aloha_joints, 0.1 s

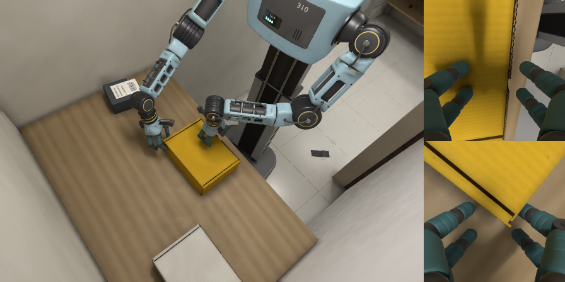R joints 31 14 -31 44 51 -70 -29, 492 -174 55, -6 36 -93, 86 50 14, 43, tips 18 -30 131, 19 30 131, -19 30 131, -19 -30 131. L joints 24 0 -59 73 26 -92 47, 346 -26 103, -14 2 -99, -98 15 14, 55, tips 18 36 131, 19 -36 131, -19 -35 131, -19 36 131. Torso joints 922. Base. Camera 902 279 1129, -45 -25 -86, -65 75 12
[0.416, -0.001, -1.027, 1.283, 0.453, -1.611, 0.812, 0.49, 0.018, 0.036, 0.131, 0.019, -0.036, 0.131, -0.019, -0.035, 0.131, -0.019, 0.036, 0.131, 0.544, 0.248, -0.534, 0.773, 0.893, -1.224, -0.511, 0.39, 0.018, -0.030, 0.131, 0.019, 0.030, 0.131, -0.019, 0.030, 0.131, -0.019, -0.030, 0.131, 0.922, 0.000, 0.000, 0.000]

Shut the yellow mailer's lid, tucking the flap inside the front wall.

[0.420, 0.011, -1.017, 1.354, 0.459, -1.671, 0.830, 0.54, 0.018, 0.035, 0.131, 0.019, -0.040, 0.131, -0.019, -0.037, 0.131, -0.019, 0.036, 0.131, 0.534, 0.291, -0.522, 0.860, 0.902, -1.283, -0.484, 0.39, 0.019, -0.030, 0.131, 0.019, 0.030, 0.131, -0.019, 0.030, 0.131, -0.019, -0.030, 0.131, 0.922, 0.000, 0.000, 0.000]
